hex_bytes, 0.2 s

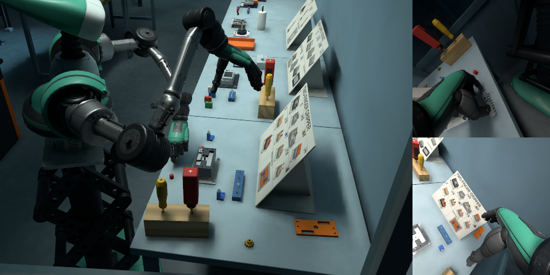R 79 462 949, 0 100 0, 96 0 28, 96, tips 15 -12 123, 21 106 124, 4 106 125, -13 107 122, -28 104 102. L -115 859 1167, 1 100 -1, 10 1 99, 26, tips 16 -18 124, 15 -75 125, 7 -43 74, -10 -40 66, -22 -39 59. Base. Camera 883, 0 55 83, 100 0 0

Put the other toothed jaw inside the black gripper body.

800800800800800800000800800800800800800800800800800800800800800800800800800800800800BAF7FC7F27FD800800800800800800800800800800800800800800800
